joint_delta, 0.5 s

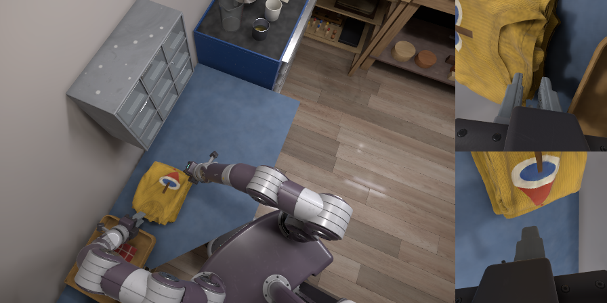R joints -25 -2 85 63 -138 -3 45, 469 15 917, 46 26 -85, 74 42 53, 0. L joints 33 37 44 79 -121 -41 -56, 439 289 855, 26 -50 -83, -41 72 -56, 24. Torso joints 741. Base. Camera 156 39 1957, 27 -19 -94, -58 -81 0

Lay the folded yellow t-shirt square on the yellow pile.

L504486490516474506523503 B500500500
